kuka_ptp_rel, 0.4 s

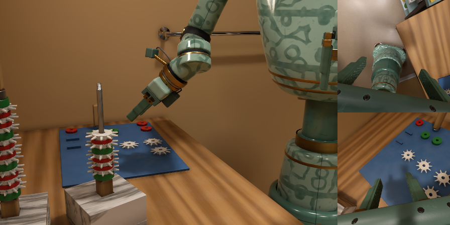R joints -27 26 -1 123 114 127 55, 201 -465 151, -1 -70 -71, -100 2 0, 49. L joints 93 12 -109 106 111 -86 119, 349 4 282, 0 0 -100, -1 -100 0, 110. Torso joints 499. Base. Camera 977 -145 393, -92 -28 -28, -29 96 1

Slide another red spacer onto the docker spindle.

R: PTP_REL {A1 -10.44, A2 -3.46, A3 8.75, A4 -1.64, A5 5.42, A6 -3.80, A7 12.72}
